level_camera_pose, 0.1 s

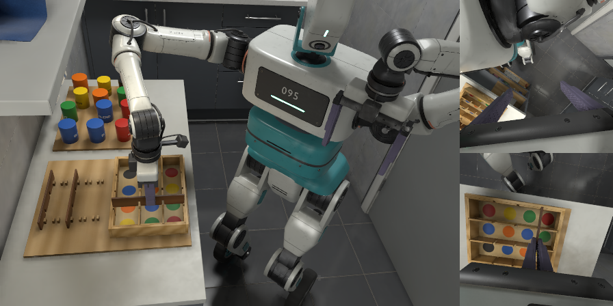R -135 826 679, 0 100 0, 14 0 -99, 4. L 336 578 642, 0 100 0, 80 0 -59, 128. Base. Camera 911, 6 68 73, 100 -9 0
R466707420500600500514500401004 L584645410500600500580500441128 B500500500

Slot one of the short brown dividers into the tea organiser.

R466707420499600500514500401000
